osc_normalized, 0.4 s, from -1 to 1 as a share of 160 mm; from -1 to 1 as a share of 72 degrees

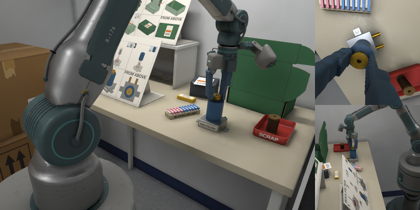R 577 -120 121, 0 0 -100, 78 -63 0, 32. Camera -201 -416 432, 74 54 -41, 60 -80 3

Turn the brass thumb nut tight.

[-0.069, -0.031, -0.001, -0.006, 0.000, -0.611, 0.39]
